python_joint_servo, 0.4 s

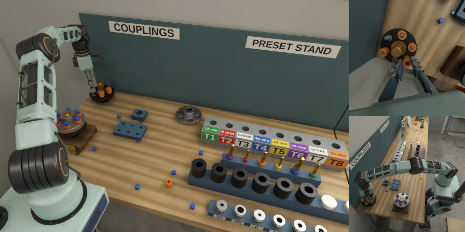R joints -33 61 -22 50 21 72 69, 639 276 107, 0 0 -100, -81 -59 0, 25. Torso joints 405. Base. Camera -225 -414 797, 72 21 -66, 28 -96 -1
arm.servo_j([-0.584, 1.070, -0.392, 0.869, 0.363, 1.259, 1.209])
arm.gripper.move(0.025)
torso.move(0.405)
base.move(0.000, 0.000, 0.000)

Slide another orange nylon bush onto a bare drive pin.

arm.servo_j([-0.584, 1.079, -0.389, 0.878, 0.365, 1.240, 1.207])
arm.gripper.move(0.016)
